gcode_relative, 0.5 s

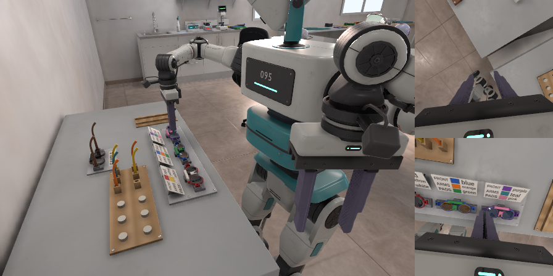R 322 -352 84, 0 1 -100, -14 -99 -1, 5. L 320 370 220, 0 0 -100, 87 -50 0, 60. Base. Camera 604 541 534, -39 -79 -48, -89 46 -3

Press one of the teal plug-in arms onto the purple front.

T1 G91 G1 X-1.6 Y0.4 Z-9.7 A0.0 B0.0 C0.0 S0.0
